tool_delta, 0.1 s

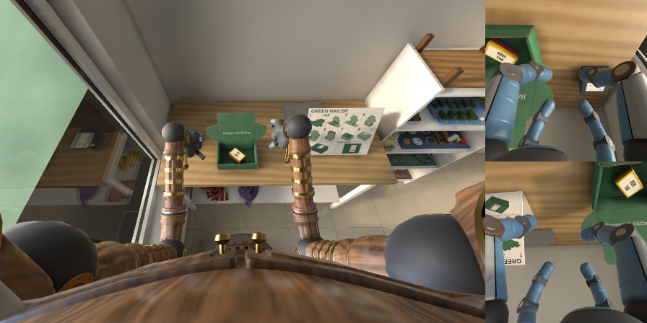R 184 716 514, 3 87 50, -66 -36 66, 102, tips 0 -72 179, 45 0 179, 0 50 179, -45 1 179. L -246 808 503, -1 93 36, -68 25 -69, 66, tips 0 42 178, 43 0 179, 0 -43 179, -42 0 178. Base. Head -1 62. Camera 1896, 0 88 47, 100 0 0

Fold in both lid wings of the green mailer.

R496506516495505491486t500509500i490500500m500490500r509499500 L491493507506504508490t500493501i492500500m500505500r507500501 B500500500 E501500
